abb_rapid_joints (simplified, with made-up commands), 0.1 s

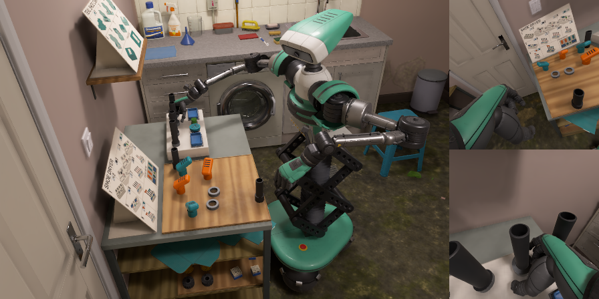R joints 54 71 -58 91 50 -41 91, 616 -399 101, 39 45 -81, 69 -72 -7, 43, tips 15 7 124, 15 86 125, 6 43 74, -10 40 66, -21 39 60. L joints 94 124 -81 130 101 -56 10, 336 421 231, 1 -20 -98, -100 -3 0, 29, tips 15 -16 125, 15 -77 126, 7 -44 74, -10 -41 66, -21 -39 59. Torso joints 259. Base. Camera 766 1347 1118, -18 -79 -58, -96 27 -6
T_ROB_R: MoveAbsJ [54.0,70.6,-57.8,90.9,50.4,-40.8,90.9], v10, fine, tool0;
T_ROB_R: g_MoveTo 42.9;
T_ROB_R: Set_thumb [14.7,6.9,124.3];
T_ROB_R: Set_index [14.8,86.3,125.2];
T_ROB_R: Set_middle [6.3,43.4,74.3];
T_ROB_R: Set_ring [-10.1,40.0,66.0];
T_ROB_R: Set_little [-21.1,38.9,59.7];
T_ROB_L: MoveAbsJ [93.7,124.2,-80.6,130.0,101.4,-56.4,10.2], v10, fine, tool0;
T_ROB_L: g_MoveTo 29.1;
T_ROB_L: Set_thumb [14.9,-16.3,124.6];
T_ROB_L: Set_index [14.7,-77.2,125.8];
T_ROB_L: Set_middle [6.7,-43.7,74.1];
T_ROB_L: Set_ring [-9.7,-40.6,65.9];
T_ROB_L: Set_little [-21.3,-39.0,59.3];
Set_torso [259.1];
Set_base [0.0,0.0,0.0];

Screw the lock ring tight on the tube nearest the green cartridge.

T_ROB_R: MoveAbsJ [53.3,69.6,-57.5,91.9,42.4,-43.7,98.6], v40, fine, tool0;
T_ROB_R: g_MoveTo 42.7;
T_ROB_R: Set_thumb [14.8,6.5,124.3];
T_ROB_R: Set_index [14.9,86.5,125.2];
T_ROB_R: Set_middle [6.3,43.4,74.4];
T_ROB_R: Set_ring [-10.2,40.0,65.8];
T_ROB_R: Set_little [-20.8,38.9,59.8];
T_ROB_L: g_MoveTo 29.4;
T_ROB_L: Set_middle [6.7,-43.7,74.2];
T_ROB_L: Set_ring [-9.8,-40.7,66.0];
T_ROB_L: Set_little [-21.5,-38.9,58.6];
